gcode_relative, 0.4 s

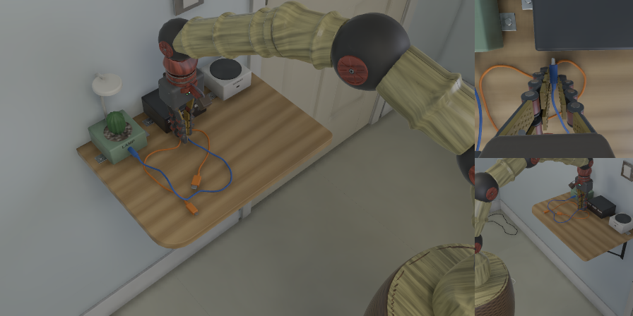R 718 254 41, 5 0 -100, 19 -98 1, 11. Camera -46 592 932, 54 -35 -77, -52 -85 2

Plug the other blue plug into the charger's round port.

G91 G1 X1.0 Y0.3 Z-0.8 A0.0 B0.0 C0.0 S0.0
